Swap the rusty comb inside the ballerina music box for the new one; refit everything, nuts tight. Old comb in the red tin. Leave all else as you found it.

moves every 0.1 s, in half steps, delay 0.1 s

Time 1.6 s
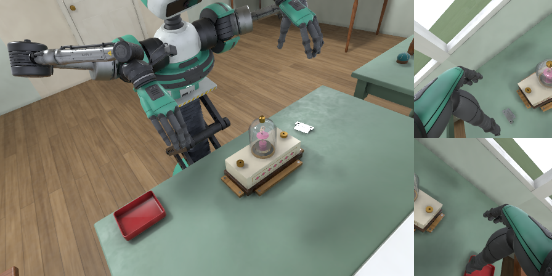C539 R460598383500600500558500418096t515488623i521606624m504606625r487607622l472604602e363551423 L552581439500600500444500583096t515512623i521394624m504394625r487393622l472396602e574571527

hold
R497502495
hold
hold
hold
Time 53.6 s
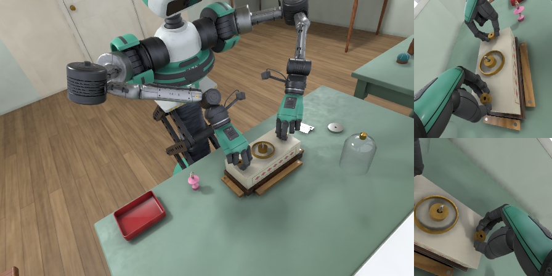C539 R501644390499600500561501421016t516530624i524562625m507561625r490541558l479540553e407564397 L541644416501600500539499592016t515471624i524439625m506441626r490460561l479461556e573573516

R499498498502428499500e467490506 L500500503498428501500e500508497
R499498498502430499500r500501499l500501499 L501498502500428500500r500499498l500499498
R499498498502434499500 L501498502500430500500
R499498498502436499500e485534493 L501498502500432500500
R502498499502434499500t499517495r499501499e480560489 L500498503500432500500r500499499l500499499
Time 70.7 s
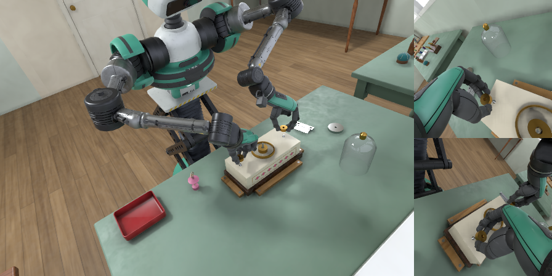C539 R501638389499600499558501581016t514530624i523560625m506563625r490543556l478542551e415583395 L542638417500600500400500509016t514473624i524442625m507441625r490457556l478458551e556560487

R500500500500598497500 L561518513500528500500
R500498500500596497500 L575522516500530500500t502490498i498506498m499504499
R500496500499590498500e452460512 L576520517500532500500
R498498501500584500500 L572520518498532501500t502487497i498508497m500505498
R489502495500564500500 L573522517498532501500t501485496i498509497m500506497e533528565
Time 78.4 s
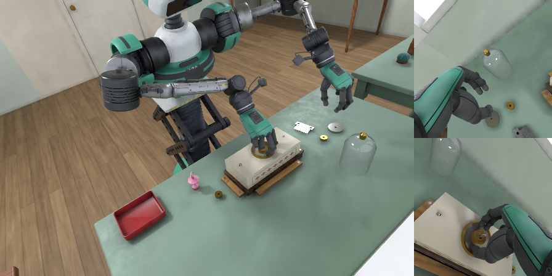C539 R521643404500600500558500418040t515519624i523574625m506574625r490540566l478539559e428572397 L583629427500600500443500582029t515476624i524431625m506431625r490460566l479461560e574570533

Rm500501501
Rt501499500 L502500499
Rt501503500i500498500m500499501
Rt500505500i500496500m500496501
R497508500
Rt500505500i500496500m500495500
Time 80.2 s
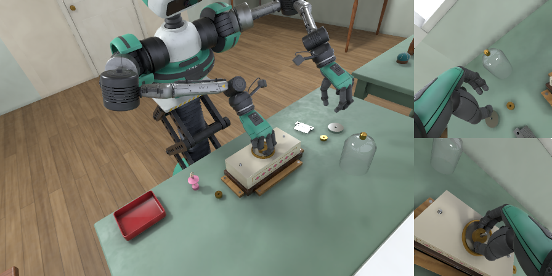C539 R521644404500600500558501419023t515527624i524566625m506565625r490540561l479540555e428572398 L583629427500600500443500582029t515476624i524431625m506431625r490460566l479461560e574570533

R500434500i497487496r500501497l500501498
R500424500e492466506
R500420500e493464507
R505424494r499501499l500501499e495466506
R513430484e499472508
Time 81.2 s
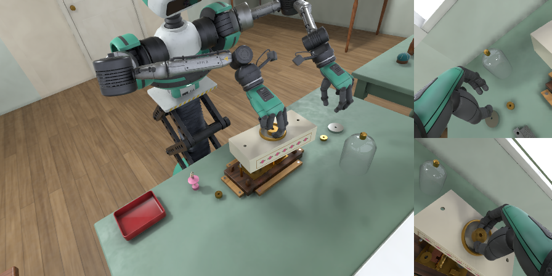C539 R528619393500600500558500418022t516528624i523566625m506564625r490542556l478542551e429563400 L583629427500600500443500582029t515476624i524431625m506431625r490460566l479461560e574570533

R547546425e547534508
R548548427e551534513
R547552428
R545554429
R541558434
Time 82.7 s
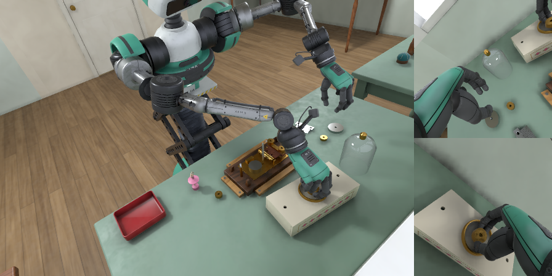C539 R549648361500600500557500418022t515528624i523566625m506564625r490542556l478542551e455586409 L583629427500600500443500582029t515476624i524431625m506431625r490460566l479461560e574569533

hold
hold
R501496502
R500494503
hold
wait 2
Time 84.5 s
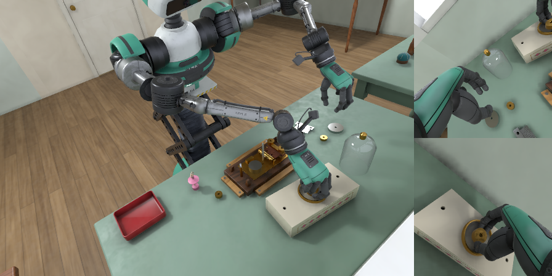C539 R549650362500600500557500418022t515528624i523566625m506564625r490542556l478542551e455587410 L583629427500600500443500582029t515476624i524431625m506431625r490460566l479461560e574569533

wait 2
R498498501t500522493i499488497m500490496 Lt500501500i500499500m500499500
R498500501500498500500t500509498i500495499m500496499
Rt500499500i500501500m500501500
R500500500500500500500
Rt500499500i499502500m500502500
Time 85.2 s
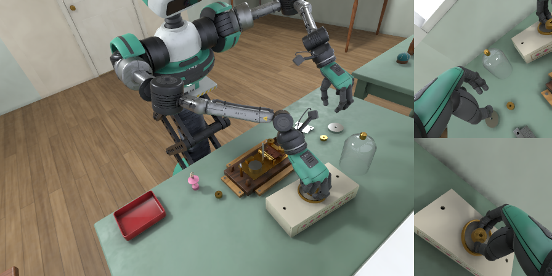C539 R549649362500600500557500418024t515527624i524567625m506565625r490542556l478542551e454587409 L583629427500600500443500582031t515477624i524430625m506430625r490460566l479461560e574569533

R501496502t500498500i500502500m500502500 L497500500
R498480501t500495500i500505500m500505500r500500501 L480504492500494500500
R496462501t500494500i500506500m500506500r500498503l500500503 L457510481500488500500
R473456497t500496500i500504500m500505500r500498506l501498505 L431514468500482500500
R449464494i500501500r500499504l500499503 L412518459500478500500e492486427
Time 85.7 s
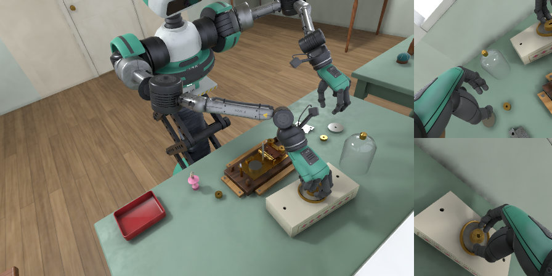C539 R549646362500600500557500418035t515522624i523573625m506570625r490542557l478542552e454585409 L579630426500600500439500580031t515477624i524430625m506430625r490460566l479461560e573569530

R419472489l500498504 L403522456500474500500e486484412
R401474489r500500502l500498503 L400522456500472500500e477484401
R391480489 L401526457500472500500
R393478487r500500502l501500502e390474472 L404520455499474498500
R393480490r500500502 L416520461500478500500
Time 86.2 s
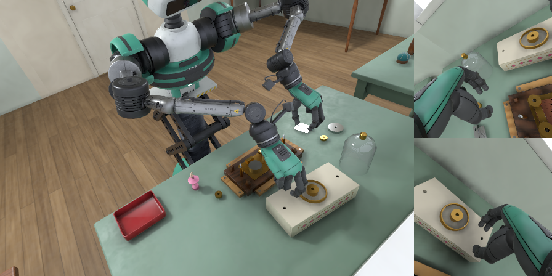C539 R528638359500600499557499418038t515520624i523574625m506573625r490540563l478539558e431578397 L555636414500600500423500564031t515477624i524430625m506430625r490460566l479461560e569566507

R391482491r500500502 L428516468500480500500
R390482490r500500502 L447512476500486500500
R390482487 L462508485500490500500
R391482489e402492513 L483502493e487496482
R395482491
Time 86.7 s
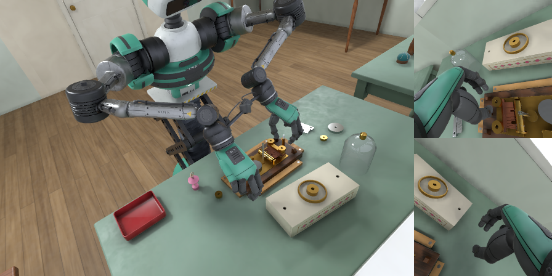C539 R500633356501600499557499418038t515520624i523574625m506573625r490540566l479539559e402575395 L538640407500600500414500551031t515477624i524430625m506430625r490460566l479461560e560568490

R408484491
R421488492
R441490493 L500500500
R459492494
R480496497
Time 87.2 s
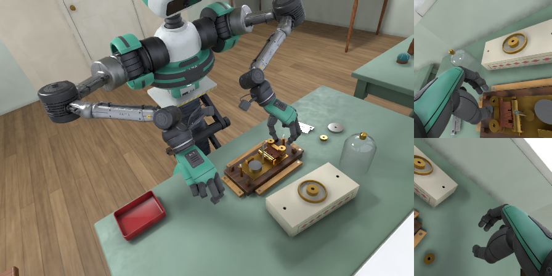C539 R478630354500600499557499418038t515520624i523574625m506573625r490540566l479539559e382576401 L537641407500600500414500550031t515477624i524430625m506430625r490460566l479461560e560567489

R494498499
hold
hold
L503512500
L503528500
L500540500
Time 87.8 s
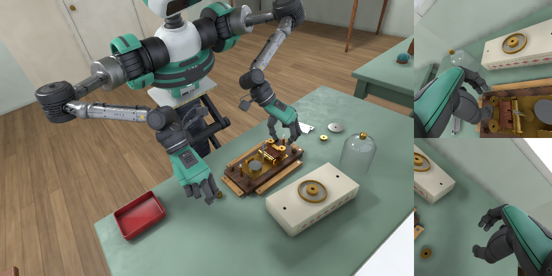C539 R475629354500600500557500418038t515520624i523574625m506573625r490540566l479539559e380576401 L537641406500600500414500550031t515477624i524430625m506430625r490460566l479461560e560568489

L500542500
L500534500
L498524501
L498510501
hold
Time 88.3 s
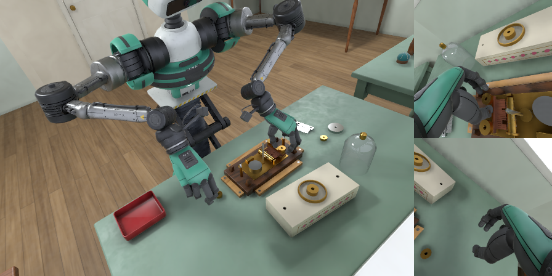C539 R475629354500600500557500418038t515520624i523574625m506573625r490540566l479539559e380576401 L537651406500600500414500550031t515477624i524430625m506430625r490460566l479461560e560572487

L500500500
hold
Lt500498500i500503500m500503500
L500500500500498500500t500496500i500505500m500505500
L500500500500496500500i500505500m500505500
L498498501500494500500t500496500i500505500m500505500
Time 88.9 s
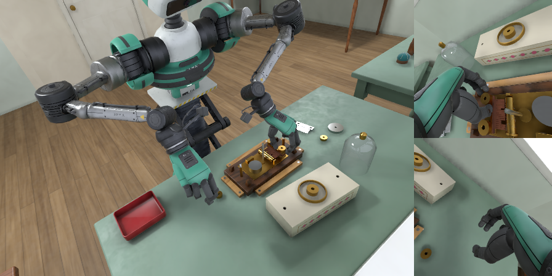C539 R475629354500600500557500418038t515520624i523574625m506573625r490540566l479539559e380576401 L537651406500600500413500549025t515474624i524434625m506434625r490460566l479461560e559573487

Lt500497500i500505500m500505500
L500498500500496500500t500497500i500505500m500505500
L500500500500496500500t500501501i499500500m500505500
L500500500500494500500t501500500i499502499m500501499
L498500501500488500500t501493498i499505498m500503498r500500499l500500499e491494491
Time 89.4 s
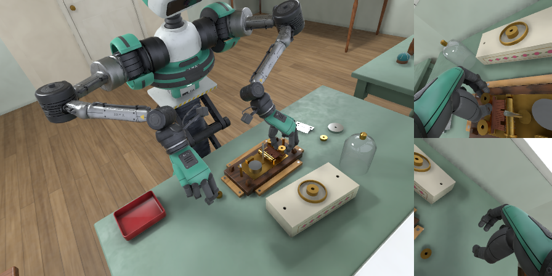C539 R475629354500600500557500418038t515520624i523574625m506573625r490540566l479539559e380576401 L537651406500600500411500546019t515473625i524437626m506440626r490460566l479461560e559573486

L500500503500454500500t501487496i499508498m500505497r500500497l500500497
L501498502500416500500t501487497l501500497
L500500500500396500500r500500497e446530440
L498500501500392500500t503487497r500500497l501499497
L498500501500392500500t504485496i499507498m500505498
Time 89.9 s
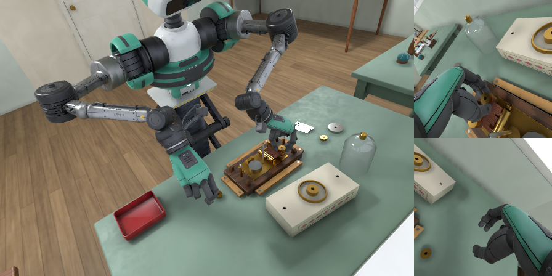C539 R475629354500600500557500418038t515520624i523574625m506573625r490540566l479539559e380576401 L537651406500600500400500496016t513471624i524439625m506440625r490460563l479461557e551576477

L498500501501400502500t504484495i499508497m500506497r500500497l500500498e446536458
L500500503502436499500t504483495i498509497r500500497l500500498
L501500502502476499500l500500498
Lt503486496i498507498m499505499r500499497l500499498
Lt503488497i499507498m499504499l500499498
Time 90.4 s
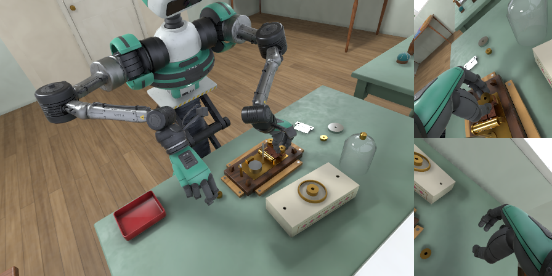C539 R475629354500600500557500418038t515520624i523574625m506573625r490540566l479539559e380576401 L537651407500600500424500434015t514471624i524439625m507441624r490460558l479460553e541583469

Lt502491498i499505499m500503499r500499499
L500498500500502500500t501497499i500502499m500501499r500500501l500500501
L500498500500504500500t499500500i500499500m501499500r500501501
L500498500500506500500t500501500i500499500m500499500r500501501
L500498500498512501500t500501500i500498500m500498500l500501500
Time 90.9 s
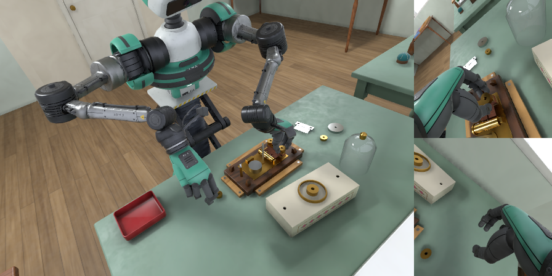C539 R475629354500600500557500418038t515520624i523574625m506573625r490540566l479539559e380576401 L537651407500600500423500436018t514472624i524438626m507440625r491460558l478460553e541583469

L500500500498534501500t500502500i500498500m500497500
L500500500500558500500t500503500i500497500m500496500
L502500499500580500500t500502500e540468533
L503498500500594500500t501500500i500497500m500497500r500500502l501500502
L501498502500602500500m500497500r500500504l501500503
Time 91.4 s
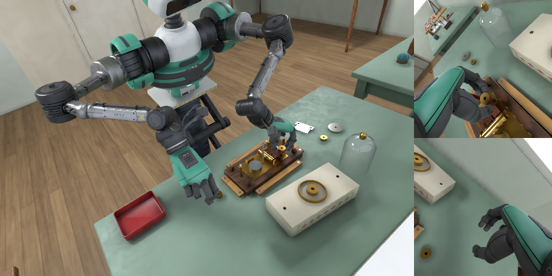C539 R475629354500600500557500418038t515520624i523574625m506573625r490540566l479539559e380576401 L537651406500600500402500478025t514475624i524434626m506435625r491460558l478461553e547579473

L500500500500604500500r500501504l501501503e554466560
L500500500498604501500r500500502l501501503
L500498500498604501500r500500502l500500502
L500498500498604501500r500500502l500500502e548490571
L500498500500604500500
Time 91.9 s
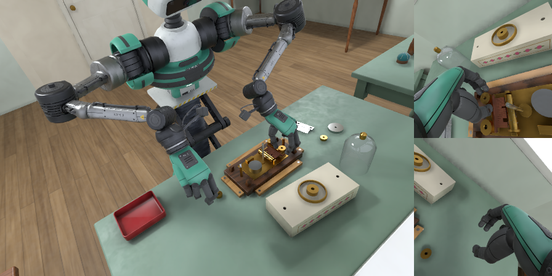C539 R475629354500600500557500418038t515520624i523574625m506573625r490540566l479539559e380576401 L537651406500600500425499566027t515474624i524433626m506433625r491461563l479461557e561572489

L499498498500604500500r499500502l500500502e533492565
L500500497498600501500e522492548
L502498499498586501500r500499501e510486527
L502500499500572503500r500499501
L502496496500564503500
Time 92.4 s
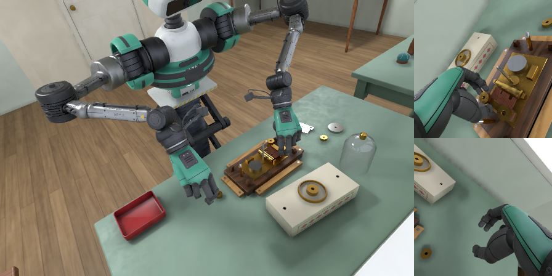C539 R475629354500600500557500418038t515520624i523574625m506573625r490540566l479539559e380576401 L537651407500600501501499600027t515474624i524433626m506433625r490460565l479461559e568569502

L502500496498564501500e512542514
L502500499498566501500e514572512
L501500502500566500500e508588504
L501502502500574500500e496588488
L500500500500590500500
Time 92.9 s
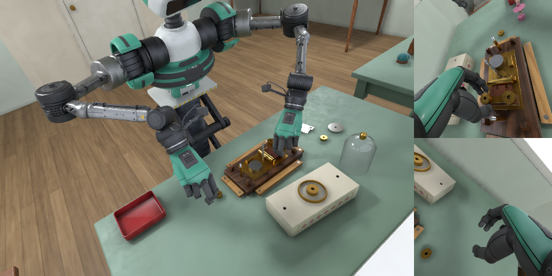C539 R475629354500600500557500418038t515520624i523574625m506573625r490540566l479539559e380576401 L537651406500600501556500583027t515474624i524433626m506433625r490460566l479461559e570582505

L497500500500602500500
L497498500499604498500
L497500500500606500500
L498500501500606500500e425500401
L497500502500584500500
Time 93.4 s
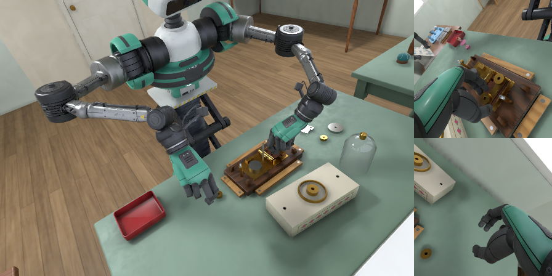C539 R475629354500600500557500418038t515520624i523574625m506573625r490540566l479539559e380576401 L537651406499600500600501507027t515474624i524433626m506433625r490460566l479461559e561593488

L500496500499542498500
L500498500500512497500
Lt500499500
hold
Lt500494500i500506500m500504501
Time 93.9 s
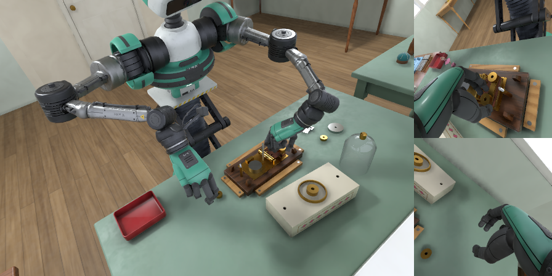C539 R475629354500600500557500418038t515520624i523574625m506573625r490540566l479539559e380576401 L536651406500600500598500479027t515474624i524433626m506433625r490460566l479461559e552593478

L501500502500496500500
Lt500499500i500506500m500505500
L500498503500496500500i500507500m500506500
L498498501500494500500i499502500m500506500
Lm500506499
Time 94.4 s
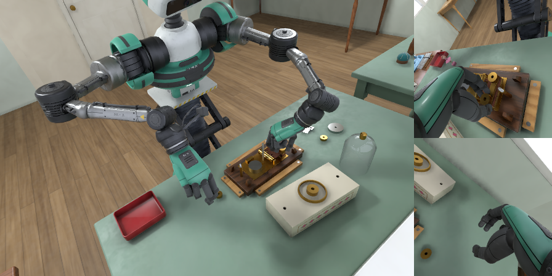C539 R475629354500600500557500418038t515520624i523574625m506573625r490540566l479539559e380576401 L536651406500600500598500482019t514474625i525440626m506439626r490460566l479461559e553593479

L502500499499472498500t501491498i499505498m500502498r500500499
L502500499500432497500t502485496i499509497m499504497r500500497l501500498
L504500502500400500500t502483495e572494591
L504500502498388501500t503484496i498510497m500506498r500500497l501500497
L501498502498392501500t504483495i498511496m500507497r500500497
